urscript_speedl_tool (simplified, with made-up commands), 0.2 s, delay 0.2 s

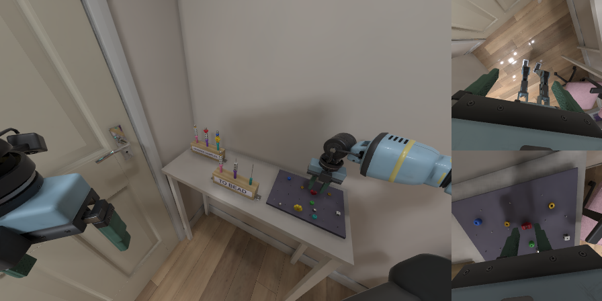R 366 483 399, 0 100 1, 86 0 -51, 31. L -210 239 84, 0 100 0, 97 0 26, 110. Base. Camera 1336, 0 60 80, 100 0 0

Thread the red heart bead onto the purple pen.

right: speedl(in_tool([0.001, 0.003, 0.055, 0.00, 0.00, 0.00]), a=5)
right: rq_move(182)
left: speedl(in_tool([0.000, 0.000, 0.000, 0.00, 0.00, 0.00]), a=5)
left: rq_move(0)
set_base([0.000, 0.000, 0.00])
